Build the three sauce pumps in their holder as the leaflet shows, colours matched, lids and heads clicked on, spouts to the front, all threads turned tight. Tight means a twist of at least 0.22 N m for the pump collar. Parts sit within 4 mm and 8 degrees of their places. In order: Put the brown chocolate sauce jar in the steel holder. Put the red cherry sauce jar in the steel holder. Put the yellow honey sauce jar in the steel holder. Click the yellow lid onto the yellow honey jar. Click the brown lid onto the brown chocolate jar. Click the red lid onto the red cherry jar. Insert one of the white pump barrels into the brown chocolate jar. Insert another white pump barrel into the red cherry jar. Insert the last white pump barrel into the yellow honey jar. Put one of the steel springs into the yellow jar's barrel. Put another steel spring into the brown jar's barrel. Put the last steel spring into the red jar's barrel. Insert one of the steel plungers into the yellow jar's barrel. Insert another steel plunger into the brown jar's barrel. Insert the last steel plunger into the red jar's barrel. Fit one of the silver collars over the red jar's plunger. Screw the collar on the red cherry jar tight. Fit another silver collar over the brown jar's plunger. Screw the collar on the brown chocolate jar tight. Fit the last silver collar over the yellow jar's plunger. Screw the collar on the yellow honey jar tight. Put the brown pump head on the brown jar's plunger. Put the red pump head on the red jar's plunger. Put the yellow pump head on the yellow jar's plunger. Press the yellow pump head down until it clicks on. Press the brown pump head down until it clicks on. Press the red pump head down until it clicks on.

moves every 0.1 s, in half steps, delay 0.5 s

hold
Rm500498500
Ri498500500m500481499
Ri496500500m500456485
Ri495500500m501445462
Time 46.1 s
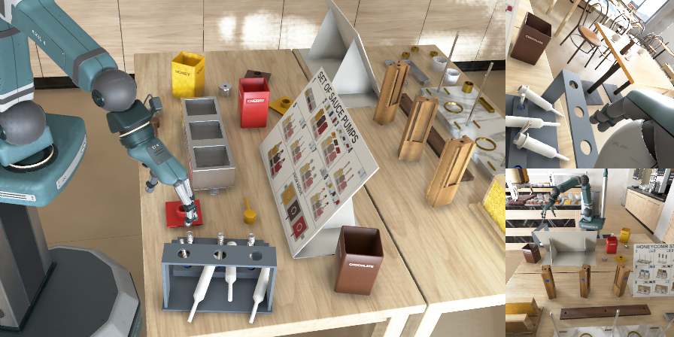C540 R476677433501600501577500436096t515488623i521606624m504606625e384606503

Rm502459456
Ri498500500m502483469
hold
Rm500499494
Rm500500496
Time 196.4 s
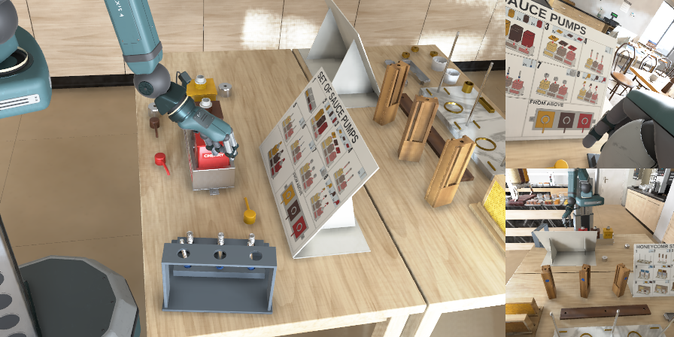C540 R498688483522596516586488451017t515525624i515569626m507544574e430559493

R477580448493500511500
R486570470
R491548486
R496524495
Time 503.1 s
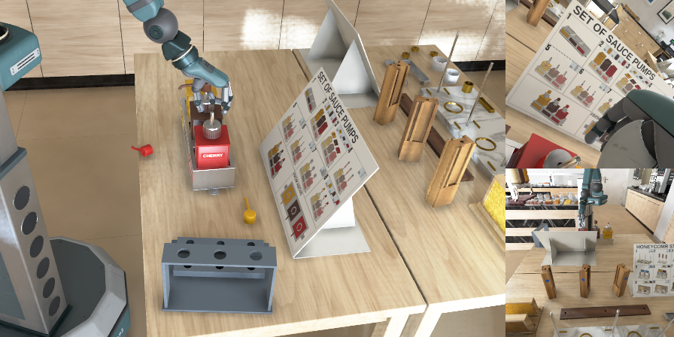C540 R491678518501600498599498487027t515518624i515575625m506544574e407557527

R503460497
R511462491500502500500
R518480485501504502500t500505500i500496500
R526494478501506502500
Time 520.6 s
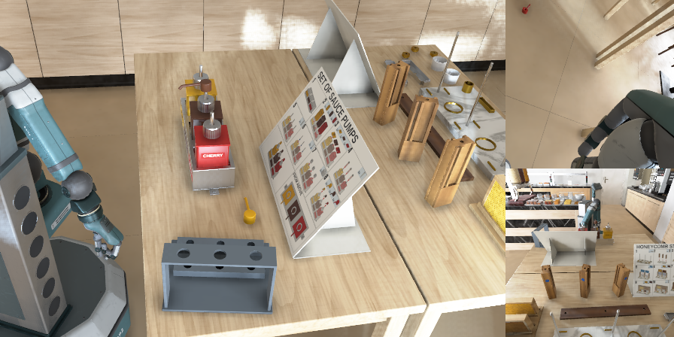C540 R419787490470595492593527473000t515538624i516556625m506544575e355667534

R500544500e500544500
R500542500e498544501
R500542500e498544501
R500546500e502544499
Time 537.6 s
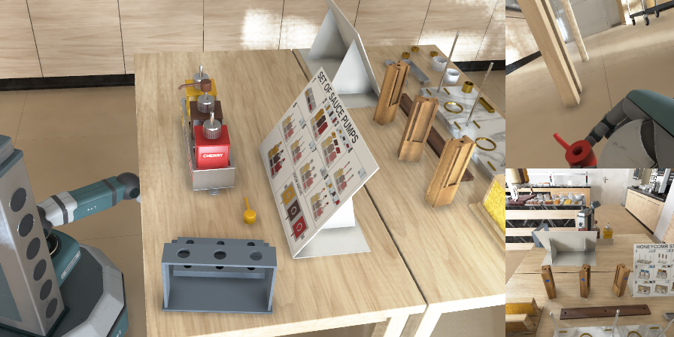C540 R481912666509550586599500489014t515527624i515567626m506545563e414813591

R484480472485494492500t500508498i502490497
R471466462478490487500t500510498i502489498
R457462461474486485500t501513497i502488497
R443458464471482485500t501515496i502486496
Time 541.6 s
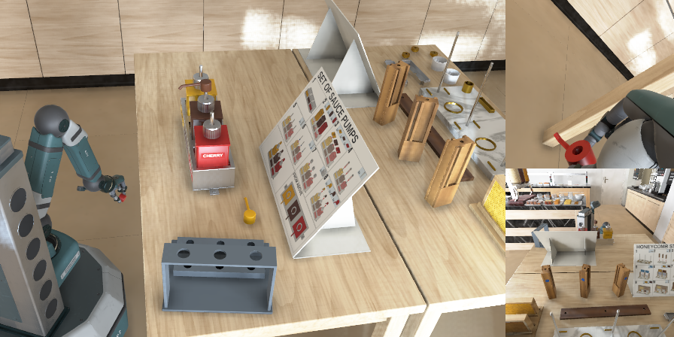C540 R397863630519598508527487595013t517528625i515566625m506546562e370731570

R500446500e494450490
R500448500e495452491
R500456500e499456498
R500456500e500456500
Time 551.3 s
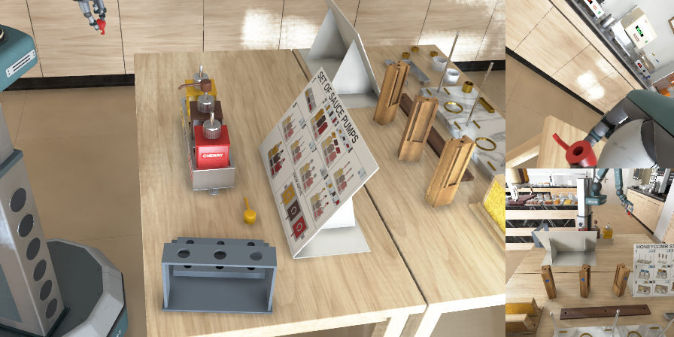C540 R398680630520598508526487596013t515528624i515566625m506546562e371548571

R603544489492494462500t502519494i504481494
R603546489492494462500t502521493i503479493
R602548487489494462500
R602550490486494462500
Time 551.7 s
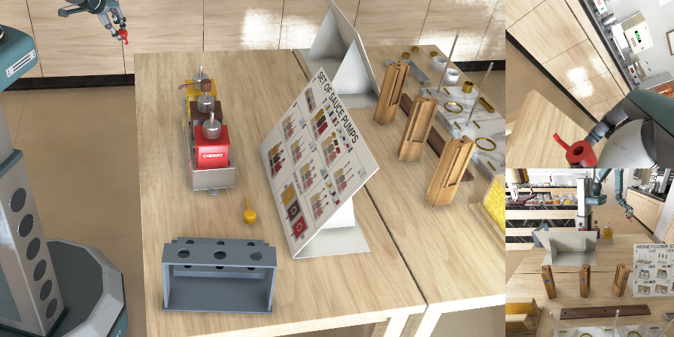C540 R416687629539592507519484597013t515528624i515566625m506545562e382556578

R599552490485494463500
R596554490486494465500
R589556491486496468500
R567554493488496473500
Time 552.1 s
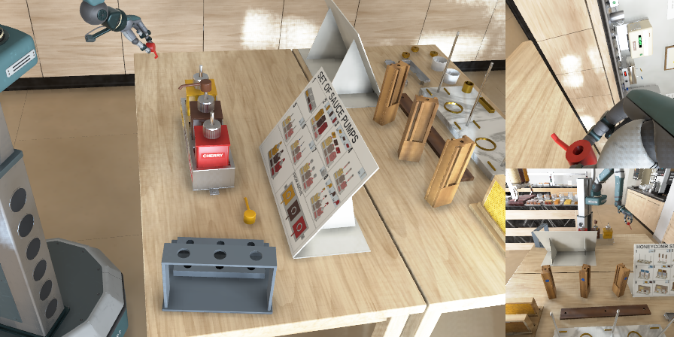C540 R437696627561579505510486598011t515529624i516567626m506545563e395569584

R543544495493498482500
R521526498
R507508499499500496500t501517495i503482495
Rt501510497i502488497m500501499
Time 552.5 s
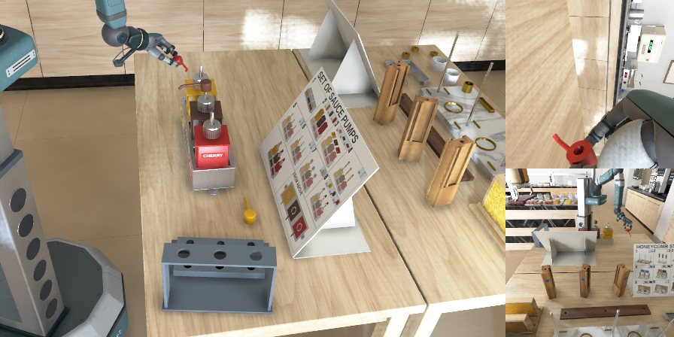C540 R458706625579561501503494600011t515529624i515566625m506545563e408585586

R500500500500500500500t501508498i502490498
Rt500507498i501491498
R500508500t501506499i501493499m500499501
R500516500t500505499i500494499m500499502
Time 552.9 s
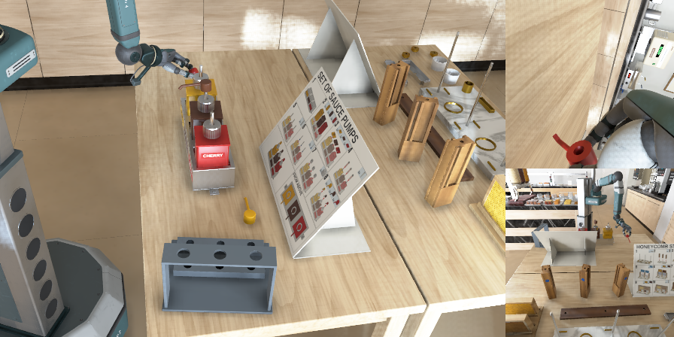C540 R469715624586551499501500600011t515529624i515566625m506545563e414598586

R496520501t500504499i500495499m500499503
R493520501m500499503
R487516500500498500500m500500503
R484514500
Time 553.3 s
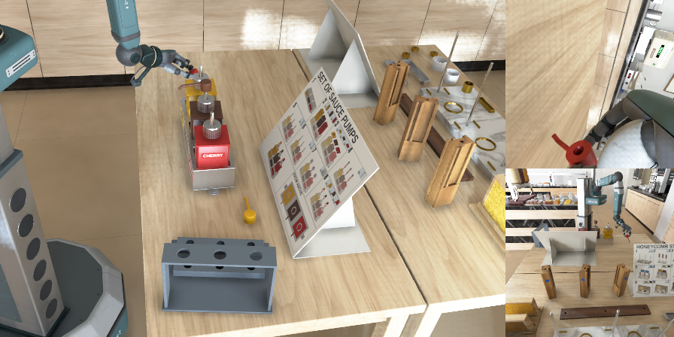C540 R469715624587550499501500600013t515528624i515567626m506546562e414598586

R482514500500498500500
R484514500500498500500
R484516500
R486516499500498500500
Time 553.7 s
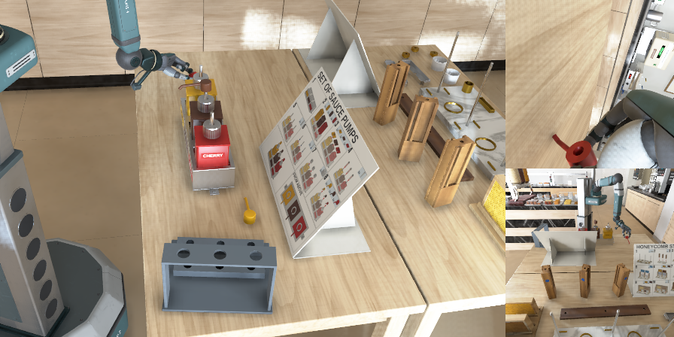C540 R468719624587550499501500600013t515527624i515567626m506544565e415601587

R487518500
R490518501500498500500
R490518501m500500501
R490518501
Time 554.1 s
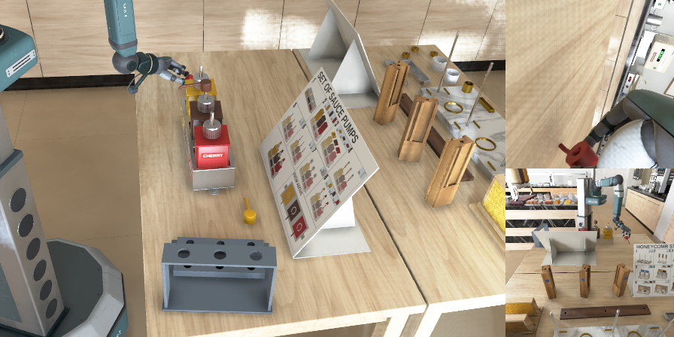C540 R465722624587550501499500600013t515527624i515567626m506544567e414604588

R490520501500498500500
R492520499
R494512500
hold
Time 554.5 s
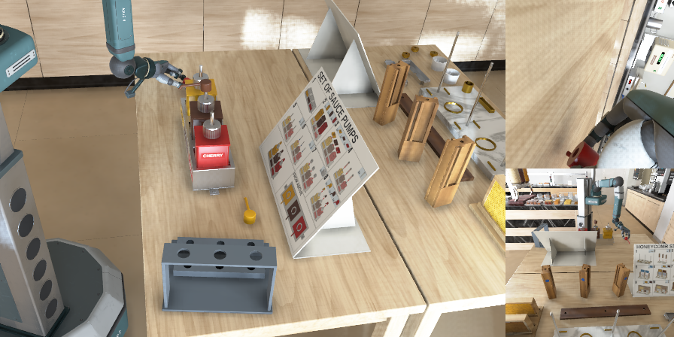C540 R463725624587550501498500600013t515528624i515567626m506544567e414607589

hold
Rt500503499i501496499
R500498500t500501500i500499500
Rt500499500i500501500
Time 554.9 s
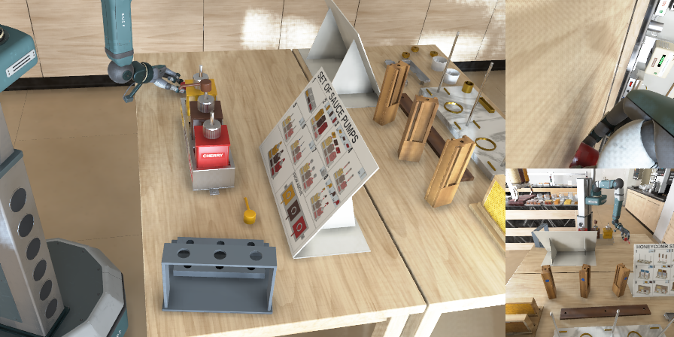C540 R461729624587550502497500600013t515528624i515567626m507544567e414611590

Rt500497500i500503500
Rt500495500i500505500
Rt500490500i500510499m500500502
Rt500493500i500507499
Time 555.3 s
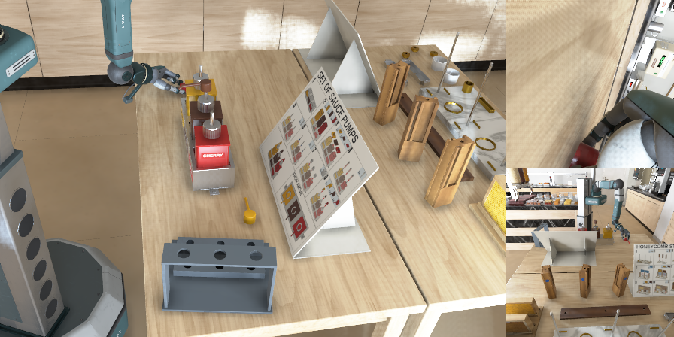C540 R460730624587550502497500600013t515527624i515567626m506544567e414612591

Rm500499505
R500496500m500499505
R490482501500498500500
R482466500i500499500
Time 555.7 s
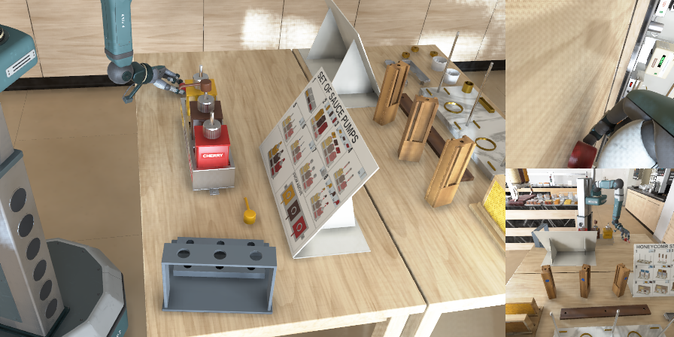C540 R460729624587550502497500600019t515523624i515571626m506544568e414611590

R482460500500498503500
R489462499500500506500
R499468498502506514500
R506476500504510523500
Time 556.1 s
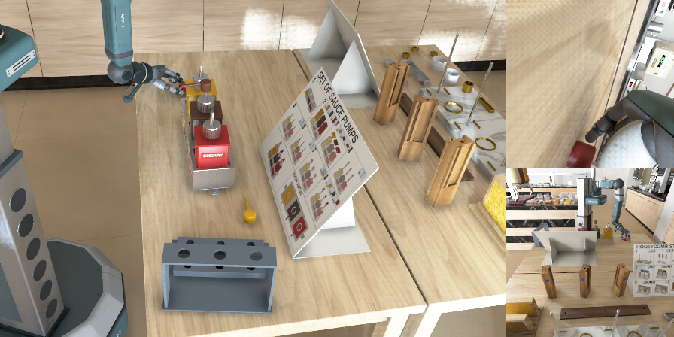C540 R460729624587550502497500600027t515518624i515577625m506543573e414611590

R510484502505514527500
R511488501505516530500
R511492501504518533500
R511494501504520533500
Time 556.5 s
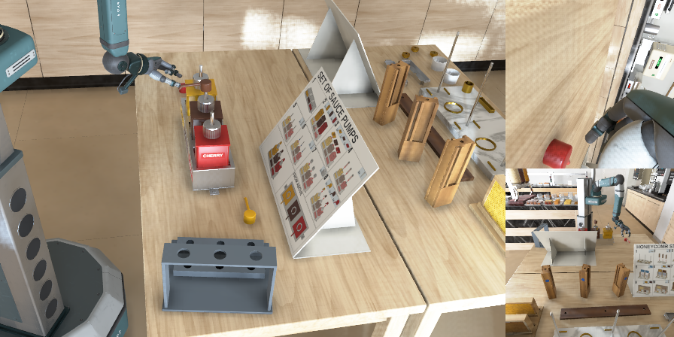C540 R457721624585553503497500600027t515518624i515576625m506543574e412603590

R513496502504520533500
R511498504503522531500
R511500504505522530500
R511500501503522529500
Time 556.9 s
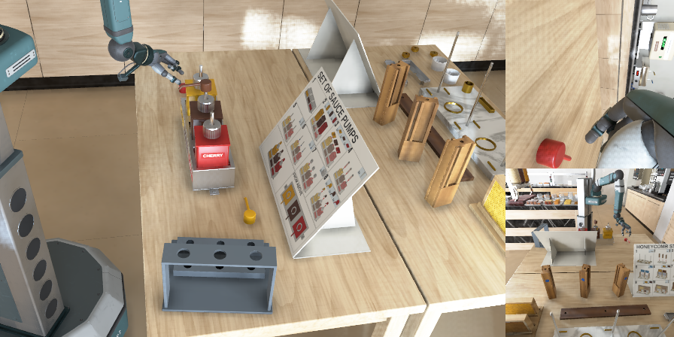C540 R458719624573568497507497600027t515518624i515576625m506543574e411594588

R508502501501518523500
R507500502500512516500
R504500502501508507500
hold
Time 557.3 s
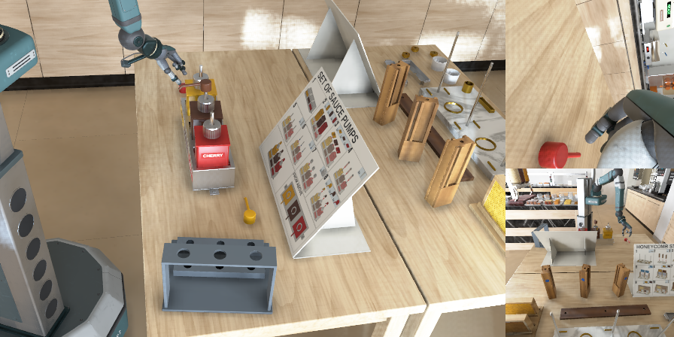C540 R460719624554583490523497597027t515518624i515576625m506543574e410589585

hold
R498500501500500500500
R498504501
R500520500
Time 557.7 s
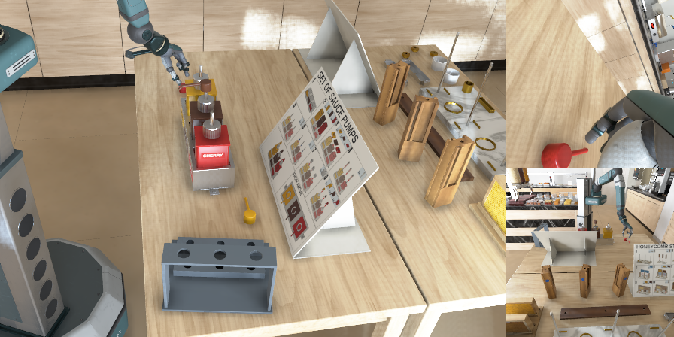C540 R461719624540590485534500594027t515518624i515576625m506543574e411587584

R503536500
R503540500
R501532502
R498518501
R497508500
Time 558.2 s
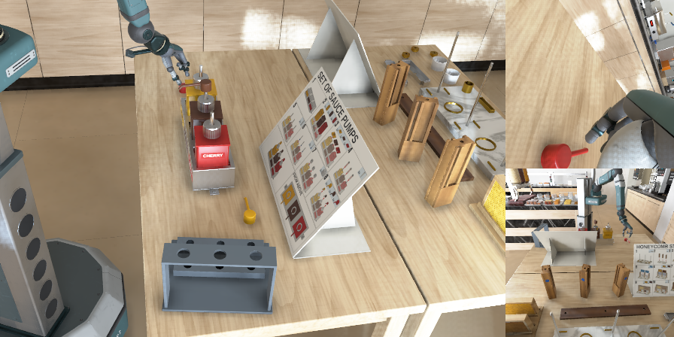C540 R461720624540591485534500594027t515518624i515576625m506543574e411587584

hold
Rt500506500i500495500
Rt500512500i500489500
Ri500489500
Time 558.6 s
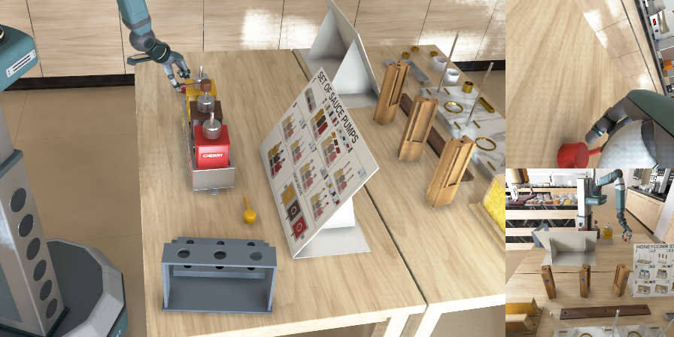C540 R462727624540591485534500594027t515518624i515576625m506543574e413594585

Rt500501500i500498500
Rt501503499i501497499m500500499
Rt502509497i502491497m500500497
Rt502514496i502486496
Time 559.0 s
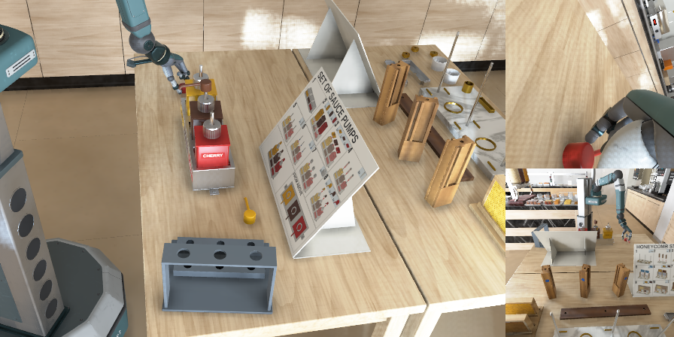C540 R461728624540591485534500594025t515519624i515575625m506543574e413595586

Rt501513497m500500497
Rm500500497
Rm500500497
Rm500500497
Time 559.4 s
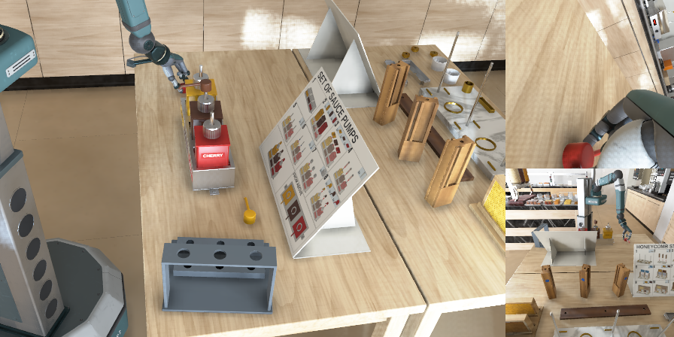C540 R461728624540591485534500594015t515526624i515568625m507543574e413595586

R500498500t501516495i502484495m500500497
R500484500t502526491i504475491m500500497
R500466500t502528490i504473490m500500497
R502440499m500501498
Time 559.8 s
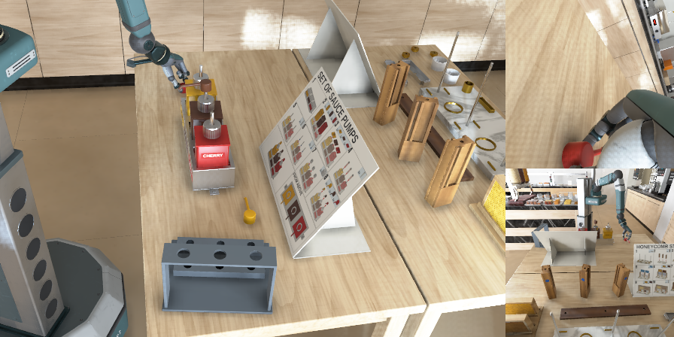C540 R461728624540591485534500594012t516528624i516566624m507543570e413595586

R505418496m500501498
R508400491500502500500t503528489i505473489
R513394484498504501500
R519394476498506501500
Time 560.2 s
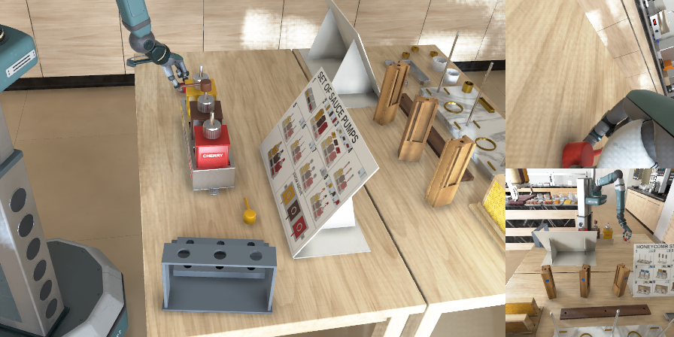C540 R461727624540591485534500594011t515528624i516566624m507543566e413594585

R527398467500508500500
R537404453500512500500
R545414444500514500500
R554430434500518500500
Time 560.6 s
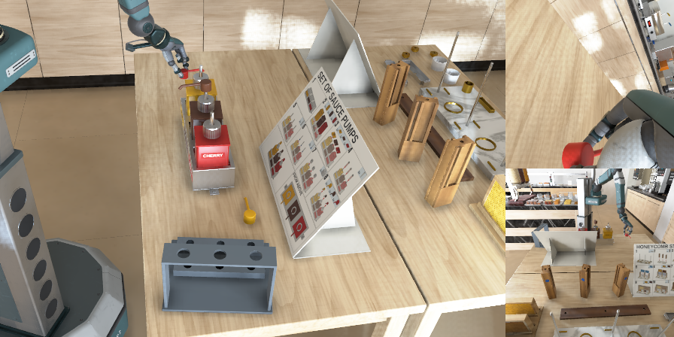C540 R462711624540590485535500594012t515528624i515566625m507544563e408580581

R562444424500520500500
R567458418500520500500
R567468412499520498500
R564476405499520498500
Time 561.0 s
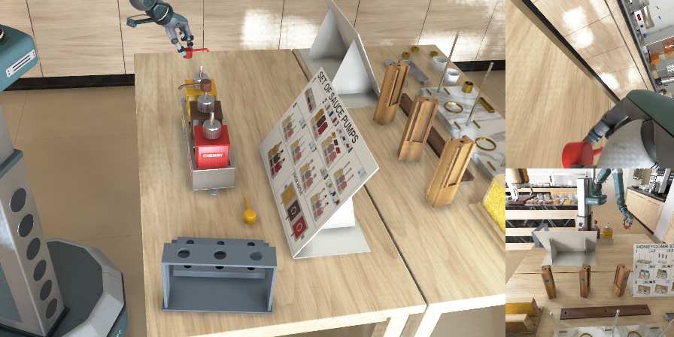C540 R467690617539591483540500592011t515529624i516566625m507544563e402565571

R558478401499522498500
R550478398500522500500
R542478394500522500500
R532478389499522498500
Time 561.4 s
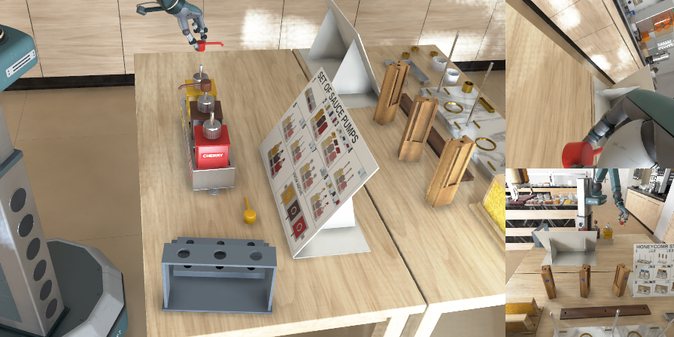C540 R478678603536591478552500585011t515529624i516566625m507544563e401559561

R524478388499520498500
R512476388499522498500
R504478387499522498500
R496478386499522498500
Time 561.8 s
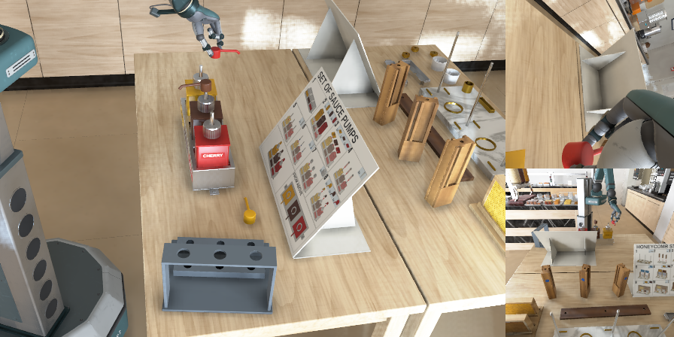C540 R490673584533591473564500577011t515529624i516566625m507544563e403557553

R490480386499522498500
R487484385499522498500
R487494385500522500500
R488510390498522501500
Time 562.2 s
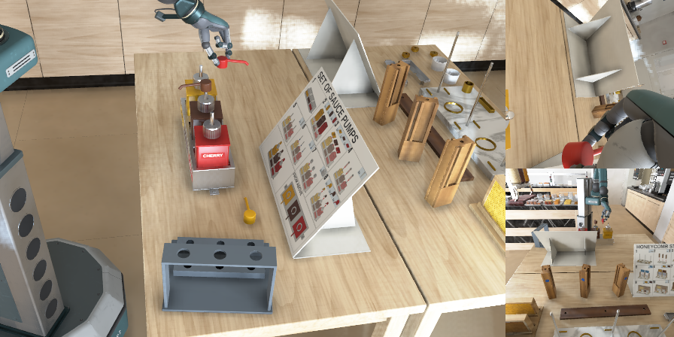C540 R495668561529590468575499566011t515529624i516566625m507544563e402554544

R487524398498520501500
R489538428499514498500
R495542460499508498500
R497530481
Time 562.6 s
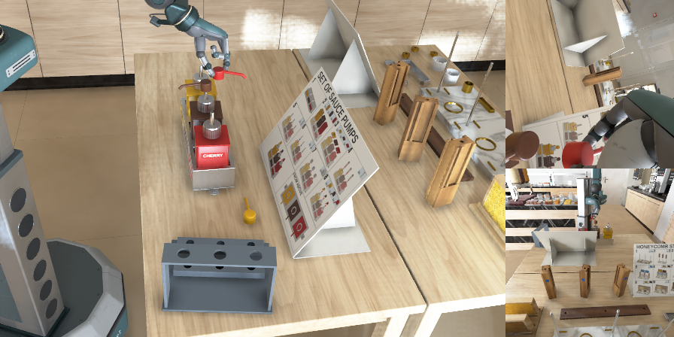C540 R493664539525590464584498554011t515529624i516566625m507544563e398551536

R499512493
hold
hold
R503510500
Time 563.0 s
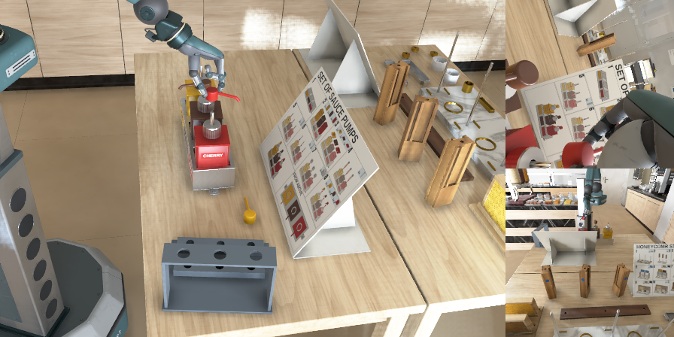C540 R490668520520590461591498542011t515529624i516566625m507544563e399552529

R508518501
R507522502
R503518500
R498516501
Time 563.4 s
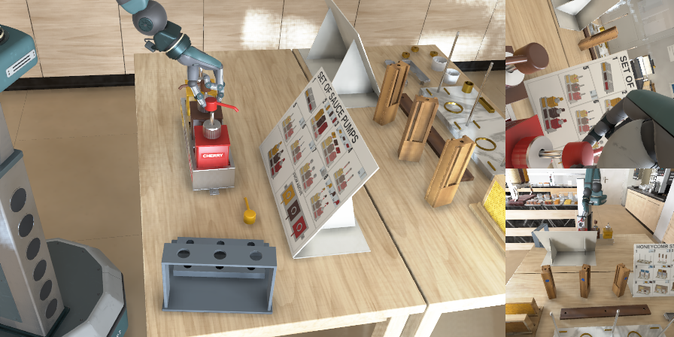C540 R490672518519590461591498541011t515529624i516566625m507544563e402554528

R500514500
hold
hold
hold
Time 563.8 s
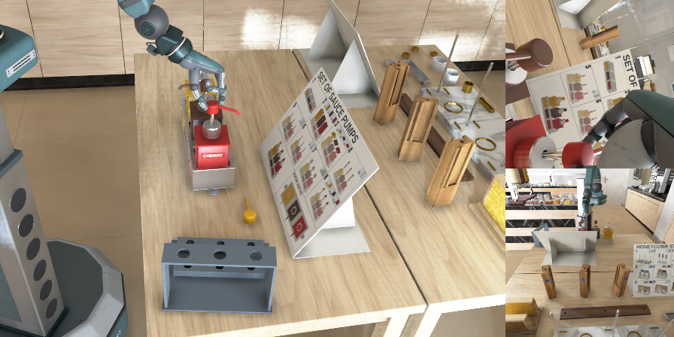C540 R491675518519590461591498541011t515529624i516566625m507544563e404555528

R498502501t504521493i503479493
R500500500t501507498i501493498
Rt500499500i500501500
Rt500497500i500503500
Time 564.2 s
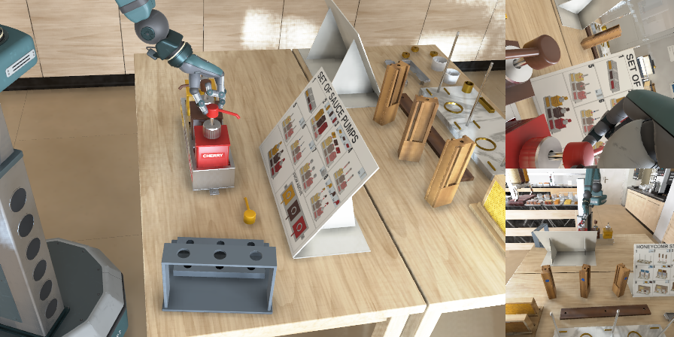C540 R491677518520590461591498541011t514529624i516566625m507544563e406557528

Rt500495500i500504500
Rt500490500i499509500m500499505
Rm500500506
Rt500495500i499503500m500501507
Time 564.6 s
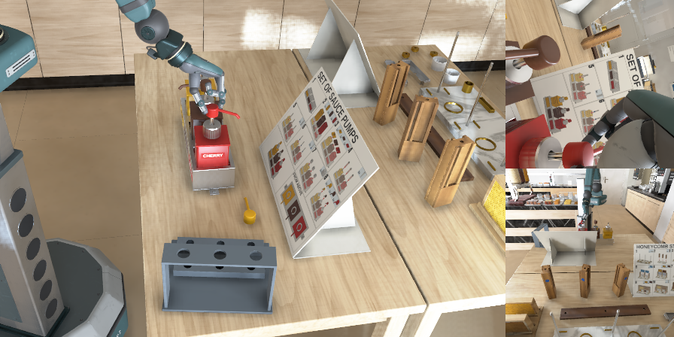C540 R491677518520590461591498541013t515528624i516567625m507544563e406557528

R498496501m500500506
R500478500t501501501m500499505
R500462500501502502500t501505501i500496501
R504466499504504502500
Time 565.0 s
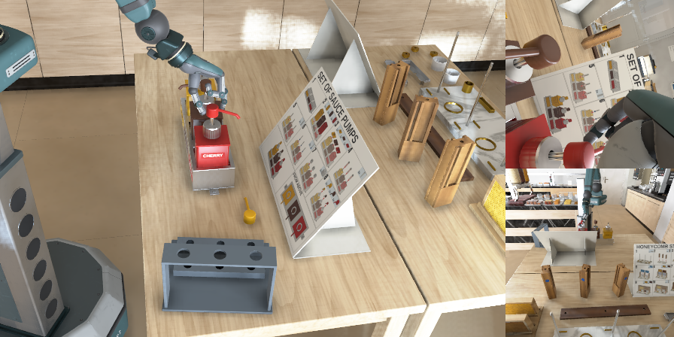C540 R491677518519590461591498541023t514520624i516574625m507544566e406557528

R507482499507506502500t500505500i500495500
R510494499508508501500t500505500i500493500
R509498498508508501500t500505500i500493500
R507498499507508502500t500505500i500494500
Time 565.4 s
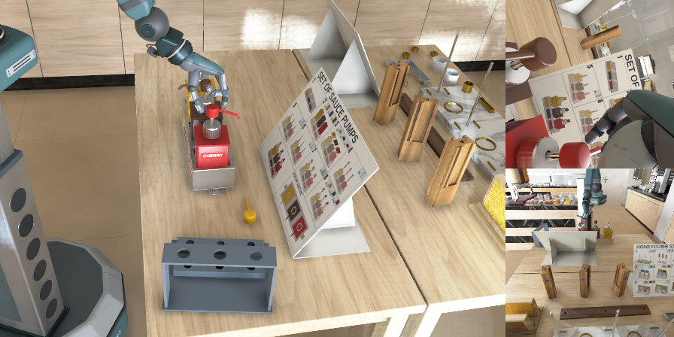C540 R491675518519590461591498541026t515518624i515575625m507543573e405556528

R507498499507508502500t500505500i501493500
R508500501508510501500t500505500i501493500
R510500499508510501500t500505500i501493500
R509498498507508502500t500505500
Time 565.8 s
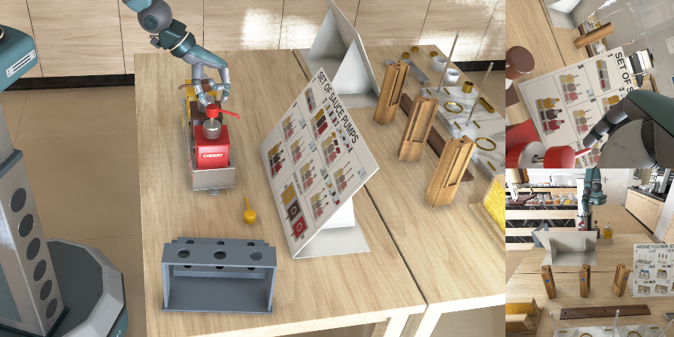C540 R492671518517592464593497536016t515524625i515568626m507543574e402554528

R507498499507508502500t500505500
R507500499507508502500t500501499i500498499
R508500501508510501500t500507498i501493498m499500499
R510500499508510501500t500503500i499500500m499500501
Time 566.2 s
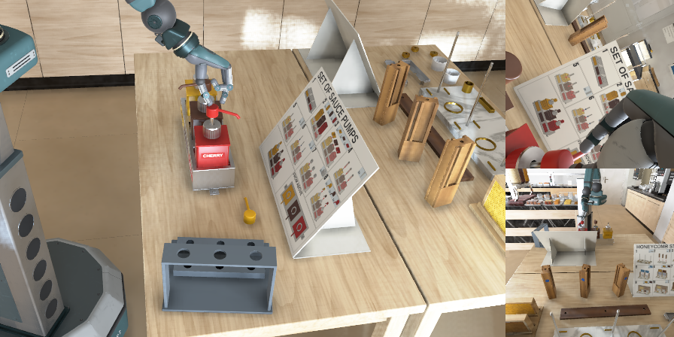C540 R494671518513594469596496529005t515531625i516559626m507543574e403555528

R507500499507508502500i500502501
R507500499507508502500
R508498501507508502500i500501500
R510500499508508501500
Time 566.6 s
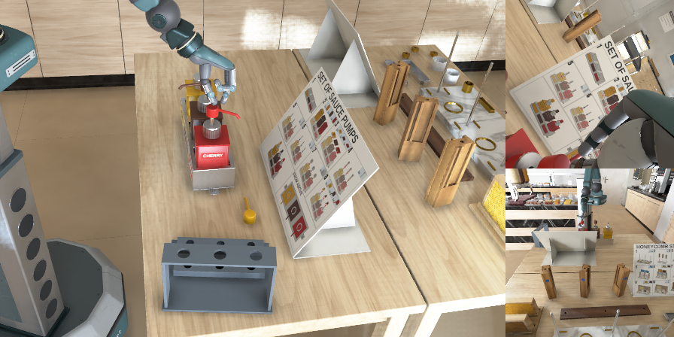C540 R495671518510596473597496524000t516535624i516556625m507543574e404555528

R509500498508510501500
R509500498508510501500
R507500499507508502500
R507500499507508502500
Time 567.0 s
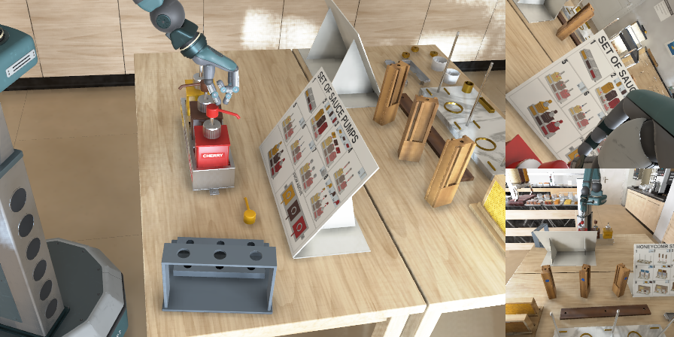C540 R497671518508597478598496518000t515538624i516556626m506543575e405556527

R507498499506508500500
R507498499507508502500
R507500499507510502500
R510500499508510501500
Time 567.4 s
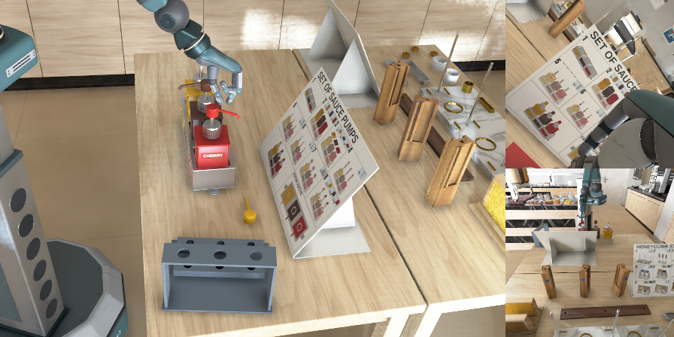C540 R499671518505598483599496511000t515538624i516556625m506543575e406557527

R510500499507510499500
R507500499507508502500
R507500499507508502500
R507500499507510502500
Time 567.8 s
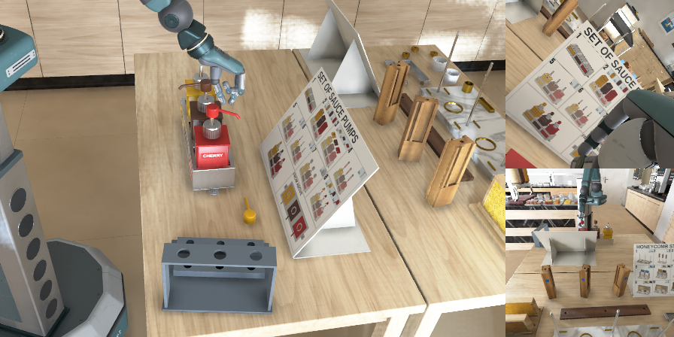C540 R500671518503599487600498505000t515538624i516556625m506543575e407558527

R507500499507510502500
R507500499506508500500
R509500498506508500500
R507512499506508500500
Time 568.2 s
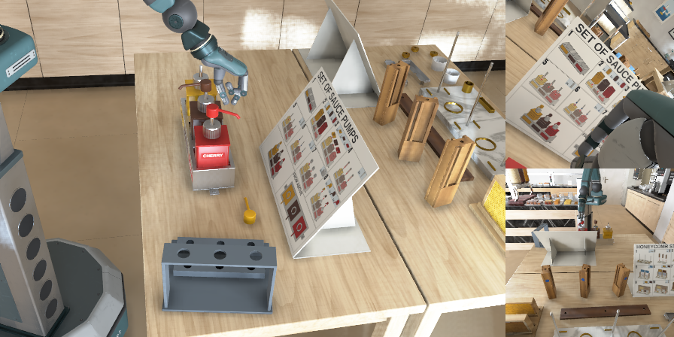C540 R502671518501600493600499497000t515538624i516556625m506543575e408559526

R506526498506508500500
R502536496
R499536490
R492526472500506500500
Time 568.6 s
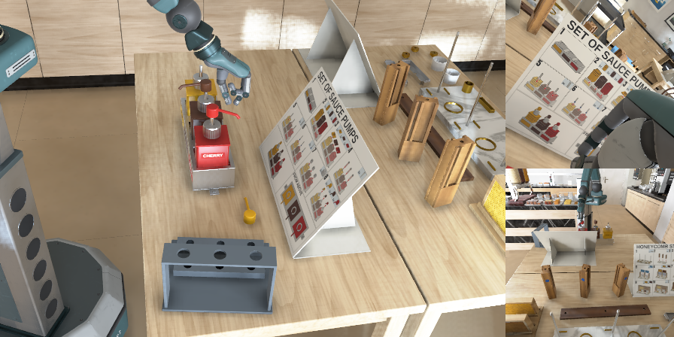C540 R503671518500600497600500492000t515538624i516556625m506543575e409560526

R485510455500510500500
R475500448500510500500
R462500451500510500500
R452500462500508500500
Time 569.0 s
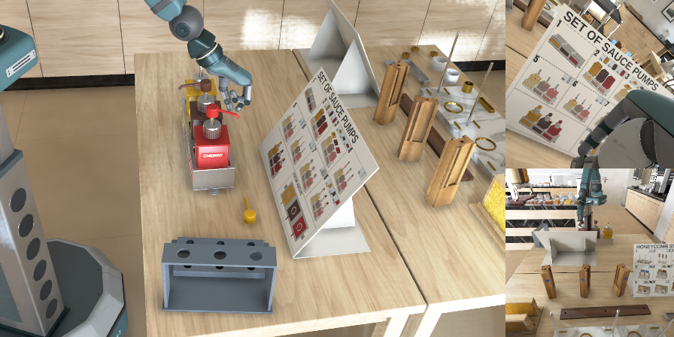C540 R504677517500600500599500487000t515538624i516556625m506543575e412562526

R446500473500506500500
R443498488500504500500
R440500501
R448500513
